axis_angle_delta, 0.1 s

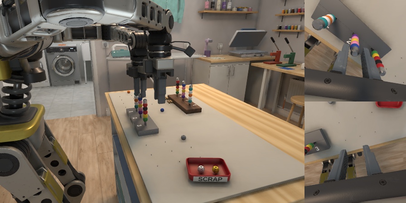R 421 -259 1016, 1 0 -100, -5 -100 0, 30. L 421 -20 957, 0 1 -100, 47 -88 -1, 25. Base. Camera 228 -818 1213, 28 90 -33, 96 -29 0

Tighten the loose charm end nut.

right position: 0.0 0.0 0.0
left position: 0.0 0.0 -0.1; rotation: 0.00 -0.01 1.00 30.5
base: 0.0 0.0 0.0
